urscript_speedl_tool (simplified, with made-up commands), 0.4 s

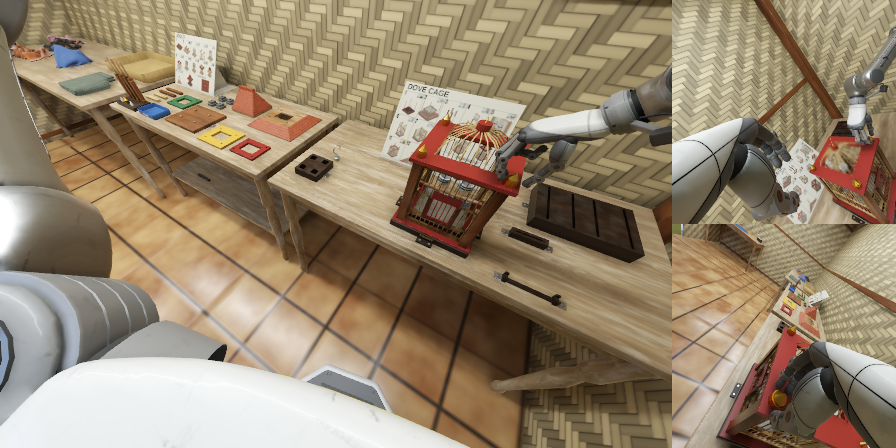R 384 301 383, 2 100 1, -74 1 67, 30, tips 15 28 134, 26 74 135, 7 74 135, -11 43 71. L 38 3 520, 32 94 13, -87 34 -35, 42, tips 14 -22 134, 25 -80 135, 7 -80 135, -11 -80 131. Base. Camera 585, 0 77 64, 100 0 0

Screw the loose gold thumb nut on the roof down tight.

right: speedl(in_tool([-0.001, 0.002, 0.005, -0.03, 0.01, -1.79]), a=5)
right: rq_move(181)
right: set_thumb([0.000, 0.000, 0.000])
right: set_index([0.000, 0.000, 0.000])
right: set_middle([0.000, 0.000, 0.000])
right: set_ring([0.000, 0.000, 0.000])
left: speedl(in_tool([0.001, -0.001, 0.000, 0.00, 0.00, 0.00]), a=5)
left: rq_move(152)
left: set_thumb([0.000, 0.000, 0.000])
left: set_index([0.000, 0.000, 0.000])
left: set_middle([0.000, 0.000, 0.000])
left: set_ring([0.000, 0.000, 0.000])
set_base([0.000, 0.000, 0.000])
